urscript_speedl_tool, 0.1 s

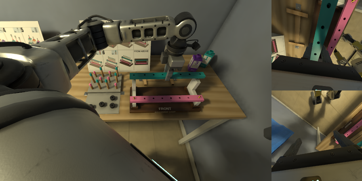R 303 199 17, 0 100 0, -80 0 60, 110. L 146 340 350, 0 100 0, 2 0 -100, 29. Base. Head 37 53. Camera 491, 0 79 61, 100 0 0

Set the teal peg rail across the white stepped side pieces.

speedl(in_tool([0.000, 0.000, 0.000, 0.00, 0.00, 0.00]), a=5) # right
rq_move(0) # right
speedl(in_tool([-0.005, 0.001, 0.021, 0.00, 0.00, 0.00]), a=5) # left
rq_move(255) # left
set_base([0.000, 0.000, 0.00])
set_head([0.00, 0.00])
